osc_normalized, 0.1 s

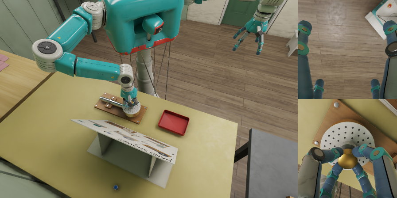R 376 -251 99, 0 0 -100, -87 -49 0, 23, tips 0 -18 123, 19 0 122, 0 19 124, -18 0 123. L 467 345 326, 0 0 -100, 0 -100 0, 126, tips 0 73 123, 73 0 123, 0 -73 123, -73 0 123. Base. Camera 860 -362 792, -54 24 -81, 44 90 -2

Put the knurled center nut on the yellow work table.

[-0.001, -0.003, 0.026, 0.000, 0.001, -0.012, 0.86, 0.000, 0.000, 0.000, 0.000, 0.000, 0.000, 0.000, 0.000, 0.000, 0.000, 0.000, 0.000, 0.000, 0.000, 0.000, 0.000, 0.000, 0.000, -1.00, 0.000, 0.000, 0.000, 0.000, 0.000, 0.000, 0.000, 0.000, 0.000, 0.000, 0.000, 0.000, 0.000, 0.000, 0.000]
